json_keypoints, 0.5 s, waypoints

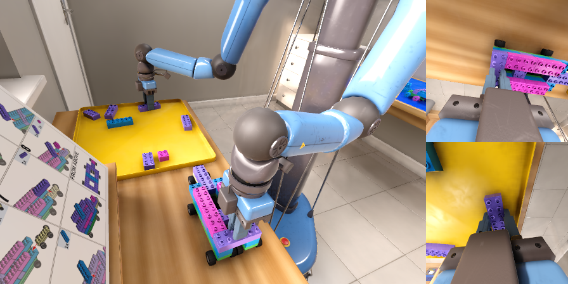R 309 -561 23, 0 0 -100, -21 -98 0, 31. L 534 133 87, 0 0 -100, -39 -92 0, 12. Base. Camera 773 262 472, -61 -55 -57, -70 71 7
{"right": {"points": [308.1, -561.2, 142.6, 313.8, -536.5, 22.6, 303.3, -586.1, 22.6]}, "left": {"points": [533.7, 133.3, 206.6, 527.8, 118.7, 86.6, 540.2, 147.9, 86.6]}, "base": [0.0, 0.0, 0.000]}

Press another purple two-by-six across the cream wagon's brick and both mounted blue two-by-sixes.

{"right": {"points": [309.7, -560.0, 158.3, 311.9, -550.3, 38.3, 307.8, -569.9, 38.3]}, "left": {"points": [533.1, 133.9, 202.3, 527.2, 119.3, 82.3, 539.5, 148.5, 82.3]}, "base": [0.1, 0.1, 0.000]}
